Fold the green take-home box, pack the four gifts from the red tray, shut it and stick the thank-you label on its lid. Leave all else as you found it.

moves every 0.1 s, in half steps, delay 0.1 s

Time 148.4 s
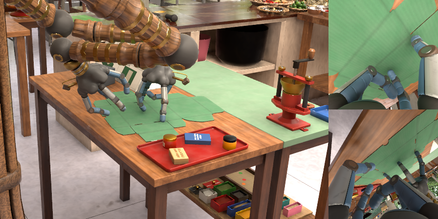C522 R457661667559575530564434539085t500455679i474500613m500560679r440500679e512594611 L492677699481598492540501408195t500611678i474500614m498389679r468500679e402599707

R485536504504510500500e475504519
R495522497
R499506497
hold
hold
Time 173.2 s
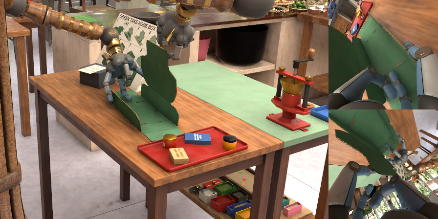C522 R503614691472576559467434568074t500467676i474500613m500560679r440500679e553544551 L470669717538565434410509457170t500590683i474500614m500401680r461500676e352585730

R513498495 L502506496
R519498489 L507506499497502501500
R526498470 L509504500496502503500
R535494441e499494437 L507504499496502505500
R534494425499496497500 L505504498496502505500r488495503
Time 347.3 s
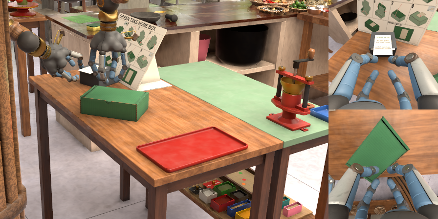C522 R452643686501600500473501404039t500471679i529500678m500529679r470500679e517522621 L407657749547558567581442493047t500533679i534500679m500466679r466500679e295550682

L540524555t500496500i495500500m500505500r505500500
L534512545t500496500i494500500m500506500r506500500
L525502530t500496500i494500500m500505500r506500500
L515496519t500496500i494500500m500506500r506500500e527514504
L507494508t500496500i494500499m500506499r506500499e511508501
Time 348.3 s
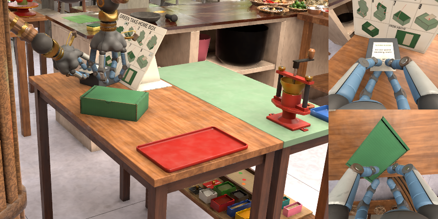C522 R452643686501600500473501404039t500471679i529500678m500529679r470500679e517522621 L417661762547558567581442493018t500519679i518500680m500482679r482500679e307555685

Lt500495500i501500499m500505500r506500499
Lt500495500m500506500r506500499
Lt500500499m500506499r502500499
Lt500498499i498499499m500504498r504501498
Lt500494497i492500497m500508495r509500495
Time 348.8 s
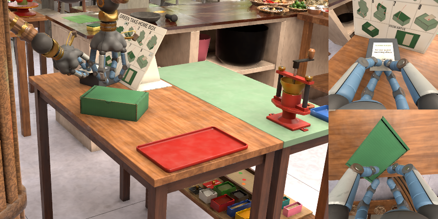C522 R452643686501600500473501404039t500471679i529500678m500529679r470500679e517522621 L417661762547558567581442493009t500516679i519500679m500487680r487500679e307554685

L501498498t500491496i489500495m500510493r511500493
Lm500511493r512500493
Lt500491495i491498495m499512493r512500493
L499500497t500490494i491497494m499513492r513500492
L499494497
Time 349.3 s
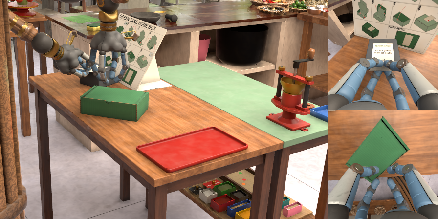C522 R452643686500600500473501404039t500471679i529500678m500529679r470500679e517522621 L417660762548557567581442492005t500514679i514502677m501489678r490500678e307554685

L499486497i492496495m498513492
L500476500i493497497
L502464501
L505452504
L505446507t500495497i499498499m499508495r508500496
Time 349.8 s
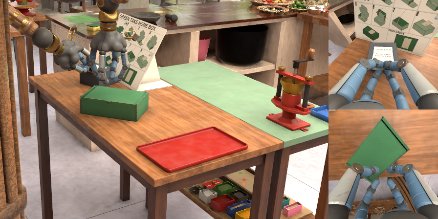C522 R452643686500600500473500404039t500471679i529500678m500529679r470500679e517522621 L417655763547558567581442493003t500512677i512501676m501490677r490500677e307550686

L508440511
L508436511
L506426505
L503424499
L499448497t499494497i497497499m498509495r509500495
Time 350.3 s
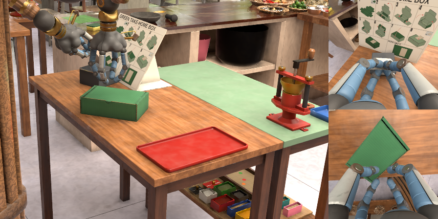C522 R452643686500600500473500404039t500471679i529500678m500529679r470500679e517522621 L419637766547558567581442493004t500512678i513501676m502489677r490500677e309534688

hold
hold
hold
hold
hold
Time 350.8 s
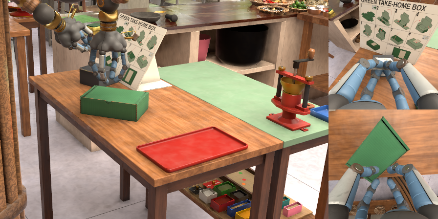C522 R452643686500600500473500404039t500471679i529500678m500529679r470500679e517522621 L419633766547558566581442493003t500512678i513501676m501489678r490500677e309528687

R524496505500514500500t500501500i499500500m500499500r501500500 L515498469500496500500
R549496513500528500500t500505498i493500497m500493497r507500497 L533502441500492500500
R570496521500540500500t500502500i499500500m500498500r502500500e522506482 L548506419502490501500
R581498526502546501500t500503499i497500499m500496499r504500499e519504485 L554508411502488501500t499493496i496498498m499511494r511501494
R586496529502548501500t500508496i489500495m500489495r512500495e519506485 L556508407500486500500t499492495i495498497m499512493r512501493
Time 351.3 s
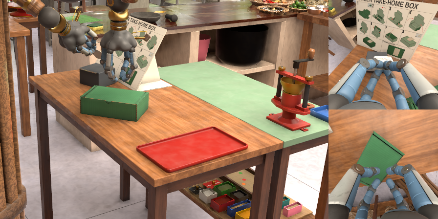C522 R463642689501600500452500412033t500474678i526500677m500526678r474500678e520522618 L426634753544557569581442497003t500512678i513501676m502489678r490500677e313529688

R584496528500548500500t500499500i501500500m500501500r500500501e519514485 L555508405500486500500t499492495i494498497m498513492r513501492
R583496527500548500500t500504498i494500497m500494497r506500497e515514487 L555508405500488500500t499492495
R579496525500546500500t500496503i506500504m500506504r494500503e512512490 L553508406500488500500t499492495
R566494523500540500500t500500501i499500500m500499500r502500499e508512493 L554506406502486501500t499492495
R550496516501530498500t500504498i493500497m500493497r508500497e503512499 L555508405500486500500t499492495
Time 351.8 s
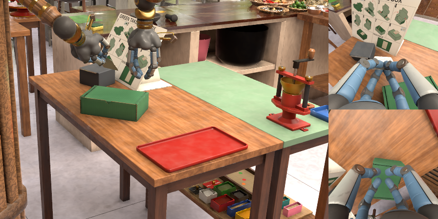C522 R485642697499600500419499442026t500476677i523500677m500522677r478500677e525523613 L440637728535557574581442507003t500512677i513501676m502489677r491500677e328536690

R528498507501516498500t500499501i503500502m500503502r497500502e499510502 L554510406500488500500t499492495
R506498501m500505503r494500503e496506505 L552508407500488500500t498492495
L553508406502486501500t498492495
Rt500498501 L551508409502486501500t498492495i495498497r513502492
L544506423500490500500t498492495
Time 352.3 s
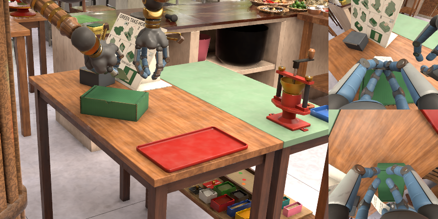C522 R491641699500600500413500451030t500475679i525500679m500525679r475500678e526523612 L455639702526557578580442517003t500512677i513501676m502489677r491500677e351548688

L531504442500492500500t499495497i500498500m498508495r508502495
L516502468t499495497
L503500488500498500500t499495497
Lt499494497r509502495
Lt499494497
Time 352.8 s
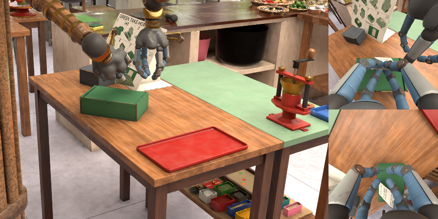C522 R491642699500600500413500450031t500474679i526500679m500525679r475500679e526523613 L461640692522557579579442521003t500512677i513501676m502489677r490500677e365554683

Lt499494497i499497500
Lt499494497
L496498500t499494497
R496496500 Lt499494497
Lt499494497
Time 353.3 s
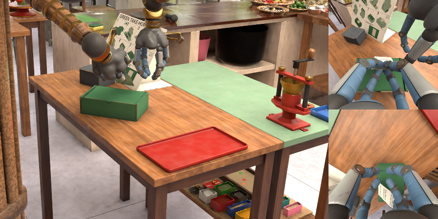C522 R491642699500600500413500450031t500474679i526500679m500525679r475500679e526523612 L460640692522557579579442521003t500512678i514501677m501489677r490500677e364554684

Lt499495497
Lt499495497
Lt499494496r510502494
R491502500 L497508496t499494497
R476508504 L496528494t499494497
R459514507 L494542486500498500500t499495497
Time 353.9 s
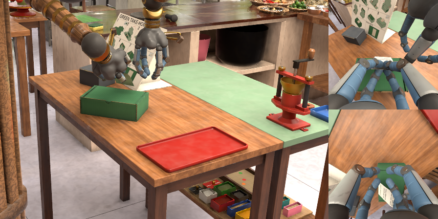C522 R490642699500600500413500450031t500474679i526500679m500525679r475500679e526523613 L460641692522558579579442521003t500512678i514501677m501489677r490500677e364554684

R447520508e469520532 L489544472t499494497r510502495
R439524506e466520533 L490542466t499494497
R435524506e467526531 L491538469t499494497
R433526505e465528532 L493532479t499494496
R436530504e462530533 L494528484t499494496
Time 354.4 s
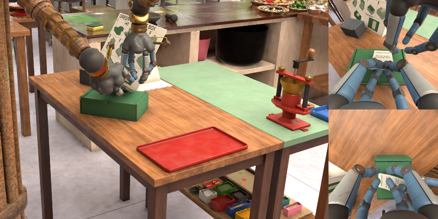C522 R476647702500600500413500450031t500474679i526500679m500525679r475500679e519527620 L458653686521557579579442521003t500512678i514500677m502489677r490500678e367563680

R443538503e464532529 L496520489t499494496
R452544503e465540527 Lt499494497r509502495
R469544500e472536520 L496500498t499494497
R486534497 Lt499494497
R496516498 Lt499494496r509502494
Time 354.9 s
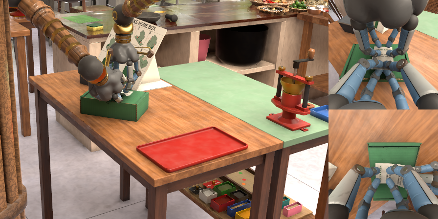C522 R463659703500600499413500450031t500474679i526500679m500525679r475500679e511535627 L458657684521558579579442521003t500512678i514500677m501489677r490500678e368566679

R497514496 Lt498493496i498499499m499510495r511502493
Ri501501501 Lt498492495i496499498m499512494r513502492
Rm500502501 Lt498491494i495499497m499513492r514502491
Rr498500501 L499498497t498491494
Rt500498501m499503501 Lt499496498i498499499m499506497r507501496
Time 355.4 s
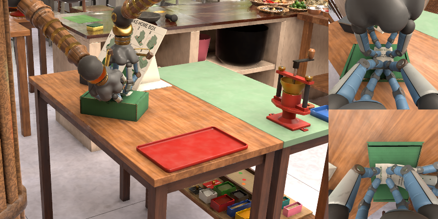C522 R463659703500600500413501451029t500475678i525499678m500524678r475500678e510535627 L458657684521558579579442521003t500512678i513500677m501489678r490500677e368566679

Ri502501501 Lt500500501i501500500m500500501r500500501
R497514496499498502500m499503502 Lt500501500m500499500r499500500
Rt500497502i503501502m499503502r497500502 Lt500502500i502500500m500498500r498500500
Rm499504502 Lt500502499i503500500m500498499r498500499
Lt500503499i504500500m500498499r497501499
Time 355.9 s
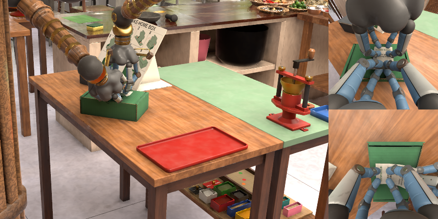C522 R463659703500600500413500450029t500475678i525500678m500525678r476500678e510535627 L458657684521558579579442522007t500514678i514501677m501487678r489500678e368566679

Rm499504502r496499502 Lt500507500i508500501m500491500r489501500
Rt500496502 Lt500507501i507500502m499489500r487501501
Ri504501502 Li504500502m499489501r486502502
Rm499505503r495499503 Lm499491502r487503503
Rt500495503 L499500493m499492503r488503503
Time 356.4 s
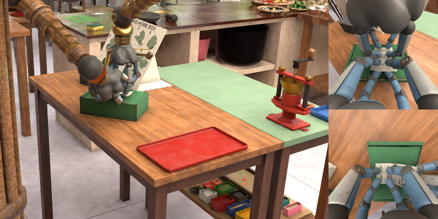C522 R463659703500600500413500450030t500476678i525499679m500525678r476500678e510535627 L457657685521557579579442522022t500522678i523501678m501480677r481499677e368566679

Ri504502502 L498498490t500501500
Rr494499503 L498498486m499493502r490502503
L496498485m498496502
Rt500494502r493499502 L494498479m499500501r498499502
L491498473m500502500r500499501
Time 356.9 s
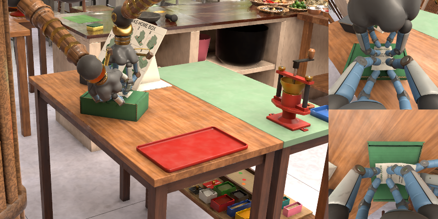C522 R463659703500600501414501450030t500476679i526500679m500526679r476500679e510535627 L457656682521558579579442521030t500523678i523501679m500473679r471502679e368566679

L489496463m500505499r502498500
Rt500494503r493499503 L484492450r504498500
Rm500505501 L482484431m500503499r505497499
Rt500493503i503501501 L480476428r505499499
L481466433r504500499
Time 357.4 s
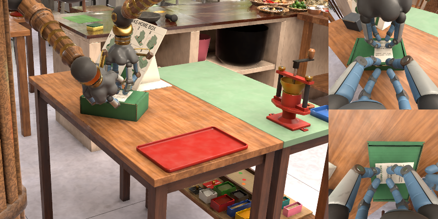C522 R463659703500600500414500450031t500475678i526500679m500526679r475500678e510535627 L454654670521558579579442521027t500523678i523501679m500476679r473500680e370568678

L485454444r503500499
Rr493500503 L489460463
Rm500502501 L494480486
Ri502501500
Rt500492503
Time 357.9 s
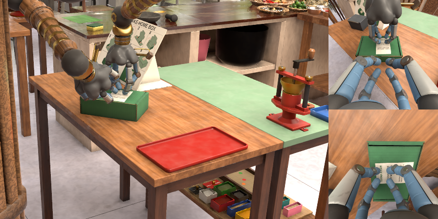C522 R463659703500600501414501450033t500475678i526500679m500527679r474499678e510535627 L451646658521558579579442521027t500523678i522501679m500477679r477500679e374568676

Rt500492504m500501501
Ri499500500
Rm500501501r493501504
Ri498499500 L500500500
Rm500500501
hold
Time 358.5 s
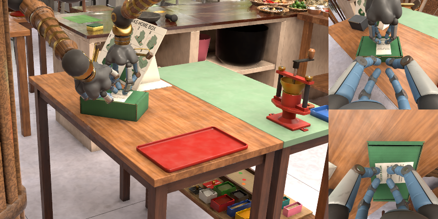C522 R463659703500600501413501450033t500475679i527501679m500527679r474499679e510535627 L451646658521558579579442521027t500523678i522501679m500477679r477500679e374568676

Rr493502503
hold
R499512497m500500499
R499502497
R500488496
R500480491t500493503m500499500r494502502
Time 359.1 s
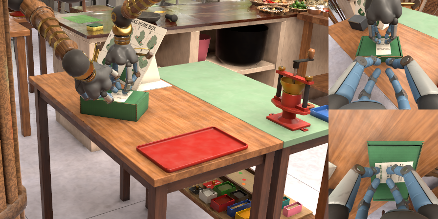C522 R462659703500600501414500450035t500472680i526500679m500526679r472500680e511535627 L451646658521558579579442521027t500523678i522501679m500477679r477500679e374568676

R495476482t500499500r501500499
R490486466t500505498r505499498 L497498496
R489500459t500507497r506499498e507492495
R491514469
R494520486
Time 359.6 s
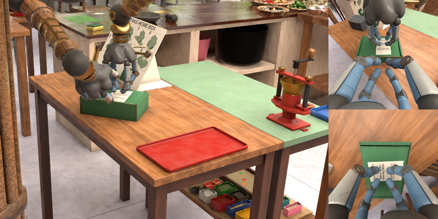C522 R461656696500600500414500450033t500473680i526500679m500526679r473500680e514531624 L451646658521558579579442521027t500523678i522501679m500477679r477500679e374568676

R497522496r501500499
R498516499
R499500497
R498488495
R495478491
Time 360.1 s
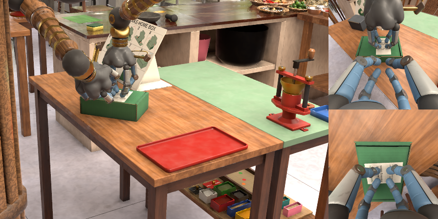C522 R461659695500600500414500450031t500475679i526500679m500526679r475500678e514533624 L451646658521558579579442521027t500523678i522501679m500477679r477500679e374568676

R494476484
R491488469e504486497
R488500461
R490512471
R494522484
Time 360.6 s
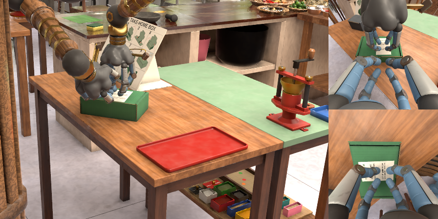C522 R459656689500600500414500450031t500475679i526500679m500526679r475500679e516529623 L451646658521558579579442521027t500523678i522501679m500477679r477500679e374568676

R498524495
R498520499
R496512498
R496512498500500500500r499499501
Rt500497501
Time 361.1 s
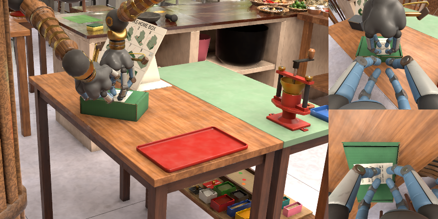C522 R459660688500600501413500450030t500476678i526500679m500525679r475501678e516531623 L451646658521558579579442521027t500523678i522501679m500477679r477500679e374568676

hold
R496508498t500494502i503500500m500504500r495499502
R496492498t500487502i510501500m500511500r488499502
R499472497t500479502i517501500m500518500r480499502e501480498
R509454495t500484500i512500500m500512500r484500500
R520444492t500495499i506500500m500506500r494500499
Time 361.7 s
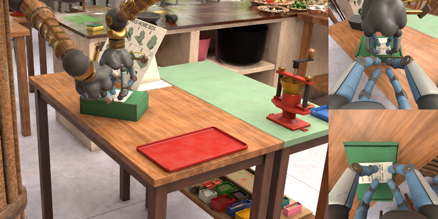C522 R459658688500600500413500450051t500463680i534500679m500534679r465500680e516529622 L451646658521558579579442521027t500523678i522501679m500477679r477500679e374568676

R536440486t500503499
R552436481r502500500e535462464
R556434481e535456459
R554436480e534460458
R545448484e526470466
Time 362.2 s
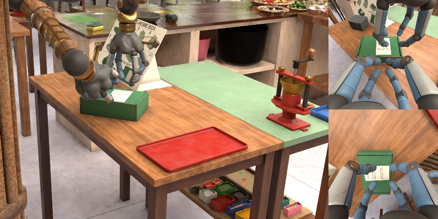C522 R470641684500600501414500450061t500460679i540500679m500540679r459500679e525517613 L451646658521558579579442521027t500523678i522501679m500477679r477500679e374568676

R532458489
R517478493
hold
hold
hold
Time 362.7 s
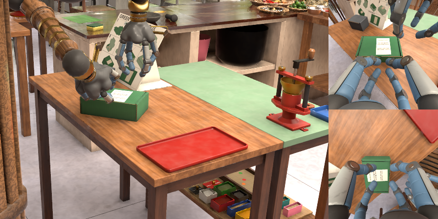C522 R478633682500600500413500450060t500460679i540500679m500540679r460500679e529511606 L451646658521558579579442521027t500523678i522501679m500477679r477500679e374568676

R496498498
hold
hold
hold
hold
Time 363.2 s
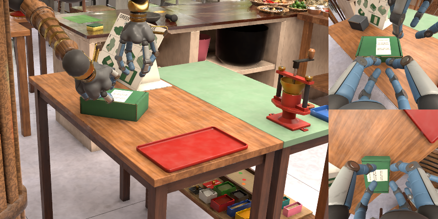C522 R478633682500600500413500450060t500460679i540500679m500540679r460500679e529511606 L451646658521558579579442521027t500523678i522501679m500477679r477500679e374568676

hold
hold
hold
hold
hold
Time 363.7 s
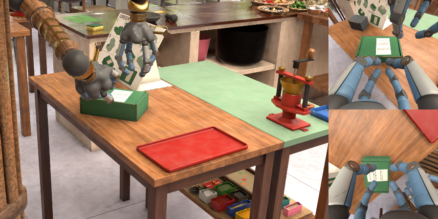C522 R478633682500600500413500450060t500460679i540500679m500540679r460500679e529511606 L451646658521558579579442521027t500523678i522501679m500477679r477500679e374568676

done
